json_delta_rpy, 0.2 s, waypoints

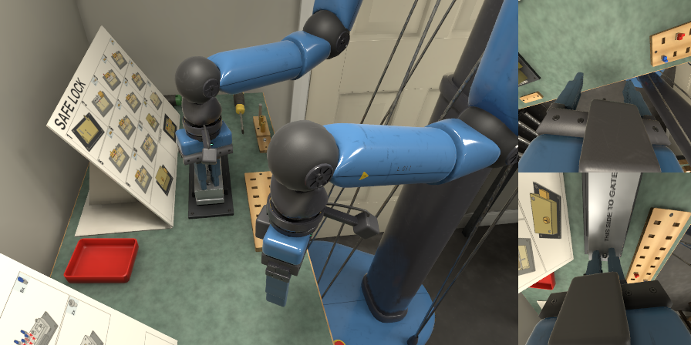R 442 30 75, 0 0 -100, -96 -29 0, 16. L 330 286 114, 0 0 -100, -49 -87 0, 75. Base. Camera 419 570 575, -11 -74 -67, -99 13 2

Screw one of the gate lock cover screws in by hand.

{"right": {"position": {"x": 0.1, "y": -0.5, "z": -0.4}, "rotation": {"roll": 0.0, "pitch": 0.0, "yaw": 26.5}}, "left": {"position": {"x": 0.1, "y": 0.0, "z": 0.1}}, "base": {"forward": 0.5, "left": -0.7, "turn_left": -0.1}}
